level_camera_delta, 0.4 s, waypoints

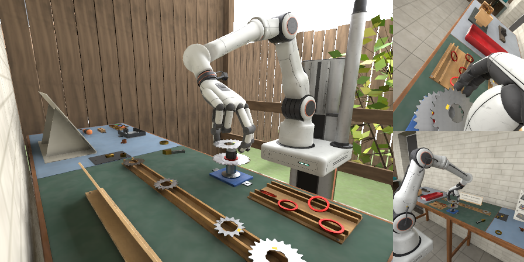R 100 183 648, 0 100 -2, 60 -2 -80, 94, tips 21 8 177, 34 123 178, 9 124 178, -15 60 80, -31 59 72. Base. Camera 302, 0 22 98, 100 2 0

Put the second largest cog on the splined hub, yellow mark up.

R504505500501499498485t500509500i500497500m500494499r500500500l501499500 B501500501
